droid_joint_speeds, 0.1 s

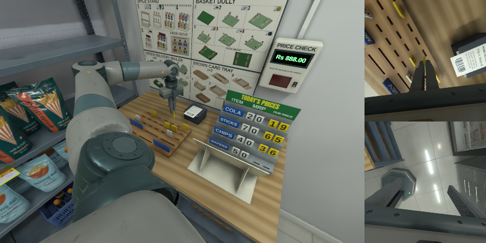R joints -15 130 20 118 -55 74 -145, 457 -390 351, 0 0 -100, 0 -100 0, 128. L joints 60 92 -67 95 -90 83 97, 423 687 124, -1 0 -100, 100 7 -1, 5. Torso joints 765. Base. Head 57 41. Camera 99 73 639, 41 64 -65, 84 -54 0

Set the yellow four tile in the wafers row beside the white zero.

[0.00, 0.00, 0.00, 0.00, 0.00, 0.00, 0.00, 0.00, 0.02, -0.15, 0.08, 0.23, -0.07, 0.11, -0.35, 1.00, 0.000, 0.000, 0.000, 0.00, 0.00, 0.00]
